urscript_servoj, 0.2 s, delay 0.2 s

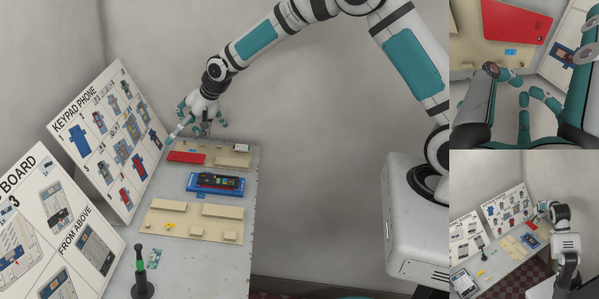R joints 19 39 94 -1 20 13, 711 -228 842, 42 -15 -89, 75 -49 44, 17, tips 0 -17 132, 113 -37 129, 9 13 132, -10 14 132, -111 -36 131. Torso joints 598. Camera 332 740 1439, 22 -81 -55, -95 -29 5
servoj([0.3352, 0.6840, 1.6361, -0.0182, 0.3533, 0.2350])
rq_move(227)
set_thumb([0.000, -0.017, 0.132])
set_index([0.113, -0.037, 0.129])
set_middle([0.009, 0.013, 0.132])
set_ring([-0.010, 0.014, 0.132])
set_little([-0.111, -0.036, 0.131])
set_torso([0.598])

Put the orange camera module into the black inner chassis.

servoj([0.3120, 0.8892, 1.2903, -0.1009, 0.7599, 0.3108])
set_index([0.112, -0.037, 0.130])
set_middle([0.009, 0.014, 0.132])
set_ring([-0.011, 0.014, 0.132])
set_little([-0.113, -0.036, 0.129])
